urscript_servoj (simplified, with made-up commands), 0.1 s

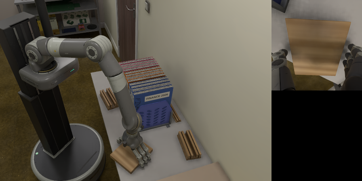R joints -9 68 -9 88 13 30 -13, 631 25 20, 0 0 -100, 99 -13 0, 152, tips 0 -106 167, 30 105 169, 0 105 169, -30 105 169. Torso joints 868. Base. Camera 1047 -595 1181, -40 63 -67, 84 55 1
servoj([-0.1636, 1.1860, -0.1608, 1.5360, 0.2236, 0.5215, -0.2191])
rq_move(0)
set_thumb([0.000, -0.106, 0.167])
set_index([0.030, 0.105, 0.169])
set_middle([0.000, 0.105, 0.169])
set_ring([-0.030, 0.105, 0.169])
set_torso([0.868])
set_base([0.000, 0.000, 0.0000])

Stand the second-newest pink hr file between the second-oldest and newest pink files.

servoj([-0.1615, 1.1932, -0.1580, 1.5323, 0.2266, 0.5140, -0.2183])
set_thumb([0.000, -0.107, 0.166])
set_index([0.030, 0.106, 0.169])
set_middle([0.000, 0.106, 0.169])
set_ring([-0.030, 0.104, 0.169])
set_base([0.000, 0.000, 0.0005])
